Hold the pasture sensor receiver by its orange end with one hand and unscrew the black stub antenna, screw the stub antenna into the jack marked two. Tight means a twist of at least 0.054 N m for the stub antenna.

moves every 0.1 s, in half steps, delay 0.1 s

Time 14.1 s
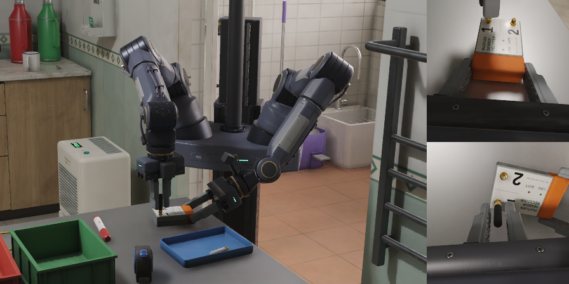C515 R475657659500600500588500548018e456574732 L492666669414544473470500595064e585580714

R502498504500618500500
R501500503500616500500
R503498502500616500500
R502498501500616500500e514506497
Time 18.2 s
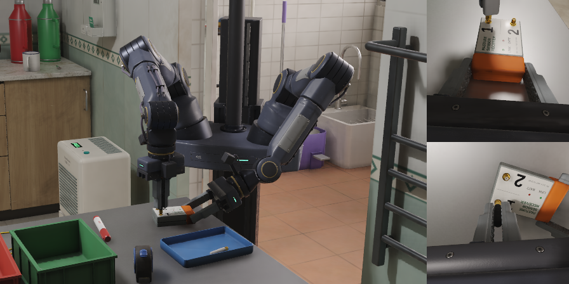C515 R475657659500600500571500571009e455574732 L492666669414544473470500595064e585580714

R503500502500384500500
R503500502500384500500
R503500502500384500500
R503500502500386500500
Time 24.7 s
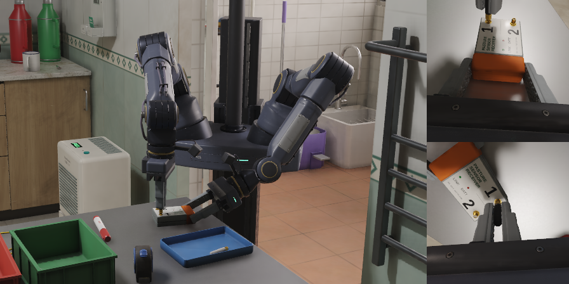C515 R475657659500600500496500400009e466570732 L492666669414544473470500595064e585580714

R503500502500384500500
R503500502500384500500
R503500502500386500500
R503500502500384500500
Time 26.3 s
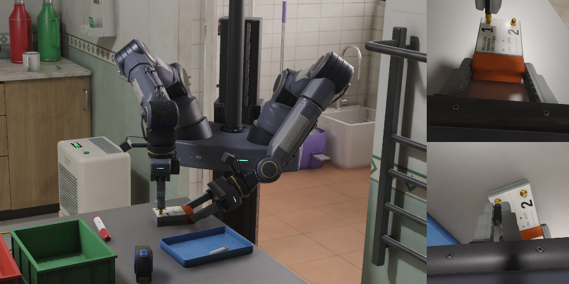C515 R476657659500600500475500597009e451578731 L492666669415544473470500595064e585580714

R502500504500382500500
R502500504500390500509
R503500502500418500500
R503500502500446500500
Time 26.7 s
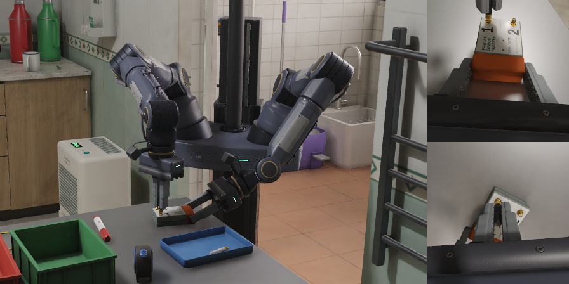C515 R475657659500600500417500556009e449580731 L492666669414544473470500595064e585580714

R503500502500474500500
hold
R501498503
hold
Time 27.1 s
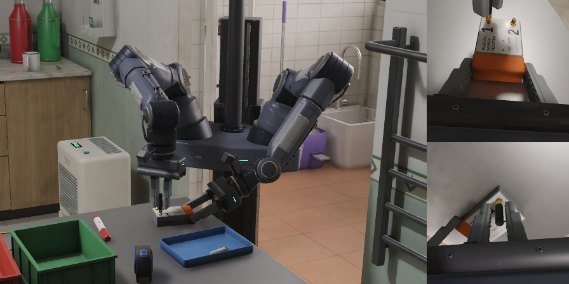C515 R476657659500600500406500534018e449581731 L492666669414544473470500595064e585580714

hold
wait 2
R502498501500546500500
R502498501500592500500
R501498503500614500500
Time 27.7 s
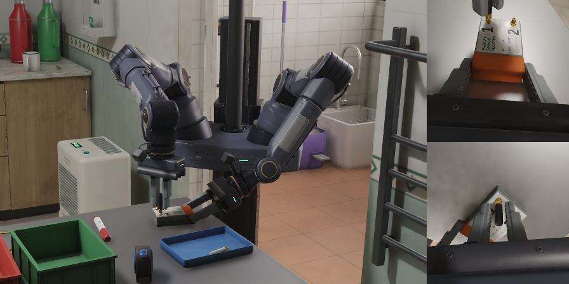C515 R476657659500600500421500562018e450580731 L492666669414544473470500595064e585580714

R502498504500616500500
R503498502500614500500
R503500502500616500500
R501500503499616502500e511500497
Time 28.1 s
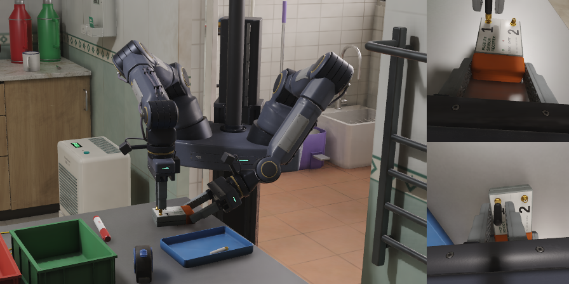C515 R476657659501600500483500598018e451577731 L492666669414544473470500595064e585580714

R502498504499616502500
R501498503500618500500
R502498501500616500500
R502498501500614500500
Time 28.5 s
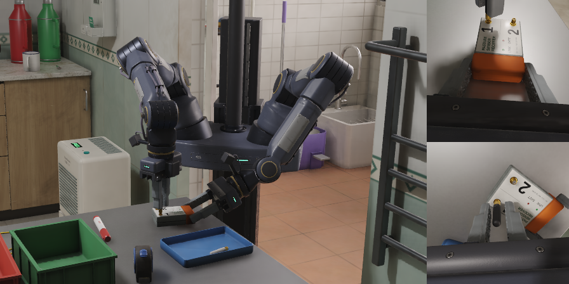C515 R475657659500600500562500578018e454575732 L492666669414544473470500595064e585580714

R503498502500614500500
R502498504500616500500
R501500503500618500500
R501500503500616500500
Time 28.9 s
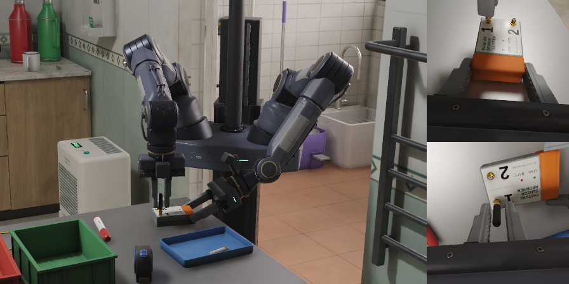C515 R475657659500600500600500497018e458573732 L492666669414544473470500595064e585580714

R502498504500618500500
R502498504500616500500e514504497
R502498501500614500500
R502500501500616500500
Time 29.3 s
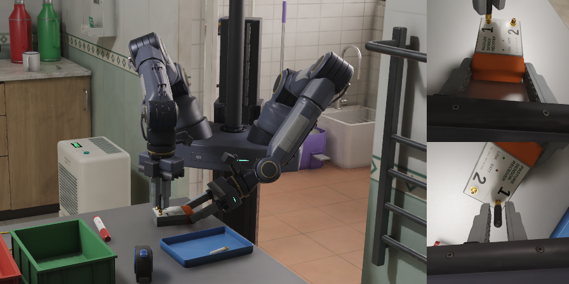C515 R475657659500600500565500424018e462572732 L492666669414544473470500595064e585580714

R502500504499616502500
R502500504500614500500
R501498503500618500500
R502498501500618500500
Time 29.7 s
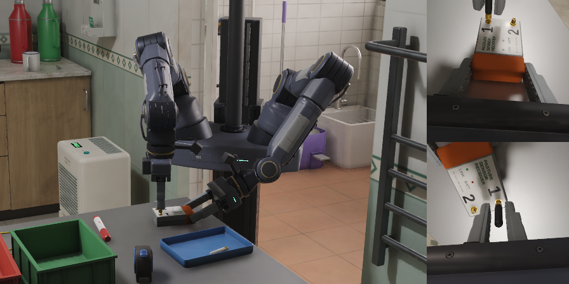C515 R475657659500600500487501401018e466570732 L492666669414544473470500595064e585580714

R502498504499612502493
R502498504500586500500
R503498502500552500500
R502500501500524500500
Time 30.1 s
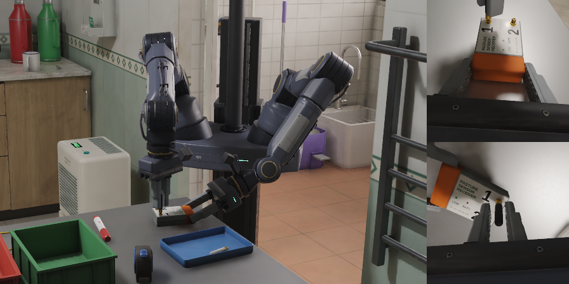C515 R475657659500600501434501425018e469570733 L492666669414544473470500595064e585580714

hold
R501498503500500500496
hold
R502498504
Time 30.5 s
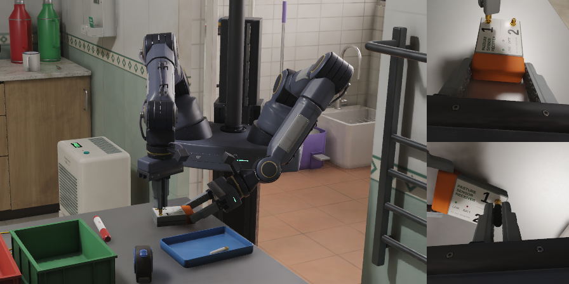C515 R475657659500600500430500429009e470570733 L492666669414544473470500595064e585580714

hold
R502498504500500500497
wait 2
R503498502500454500500
R503498502500408500500e476514492
R503498502500384500500
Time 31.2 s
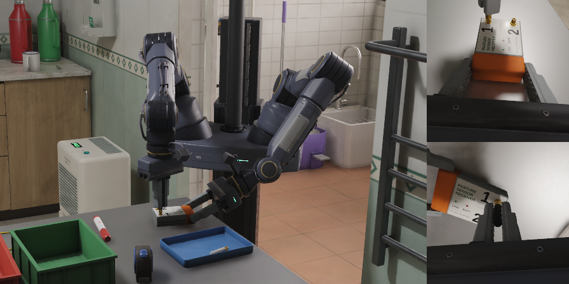C515 R475657659500600500437500422009e469570733 L492666669414544473470500595064e585580714

R501498503500384500500
R501498503500384500500
R502498504500384500500
R502498504500382500500
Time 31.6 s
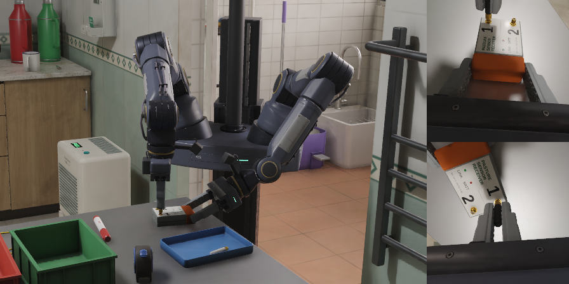C515 R475657659500600500526500403009e463571733 L492666669414544473470500595064e585580714

R502498504502384501500
R502500504502382501500
R503500502500382500500
R503500502500384500500
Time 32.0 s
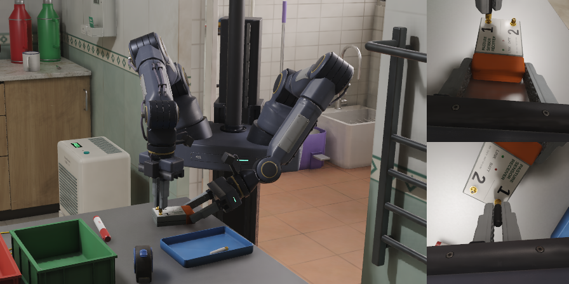C515 R475657659499600500584500446009e461572732 L492666669414544473470500595064e585580714

R503498502500384500500
R502500504502386501500
R502500504500384500500
R502500504500384500500e481522493
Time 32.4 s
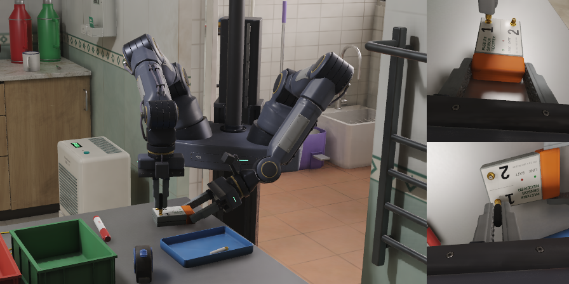C515 R475657659500600500597500525009e457573732 L492666669414544473470500595064e585580714

R502500504500384500500
R502500504500382500500
R503500502500382500500 L502498501
R503500502500384500500
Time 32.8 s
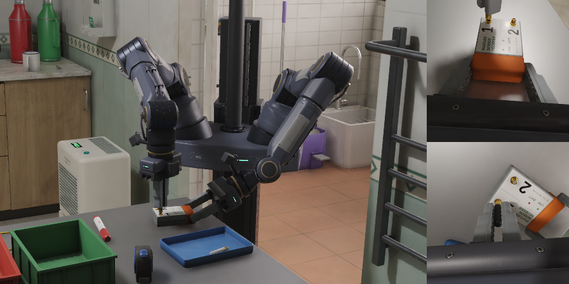C515 R475657659500600500546500589009e453575732 L492666669414544473470500595064e585580714

R502500504500386500500
R502500504500384500500
R502500504500384500500
R502500504500382500500e487524494
